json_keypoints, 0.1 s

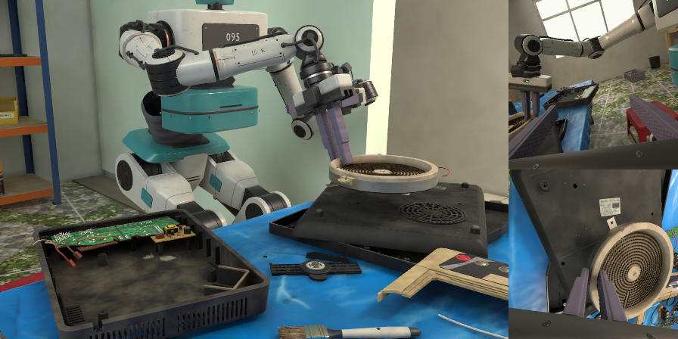R 629 -107 135, 40 0 -92, 92 3 40, 18. L 365 83 207, 5 -100 -7, -99 -4 -15, 128. Camera 1297 -949 376, -72 65 -24, 67 75 0
{"right": {"points": [580.8, -106.4, 245.2, 611.8, -107.3, 127.7, 646.3, -106.1, 142.9]}, "left": {"points": [359.5, 202.8, 215.4, 292.4, 80.4, 195.5, 438.6, 86.1, 218.0]}}

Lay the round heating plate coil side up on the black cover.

{"right": {"points": [579.1, -79.5, 235.2, 620.2, -76.2, 122.0, 638.2, -74.2, 130.4]}, "left": {"points": [359.3, 202.8, 215.6, 292.2, 80.4, 195.7, 438.4, 86.2, 218.3]}}
